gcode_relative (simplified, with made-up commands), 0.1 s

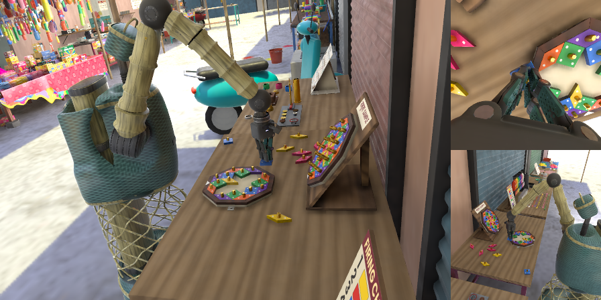R 625 -261 84, -1 0 -100, -83 -55 0, 6. Base. Camera 621 -1534 707, -11 91 -41, 99 5 -15

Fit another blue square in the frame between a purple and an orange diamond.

G91 G1 X-13.8 Y-9.4 Z-1.2 A0.0 B0.0 C0.2 S0.0
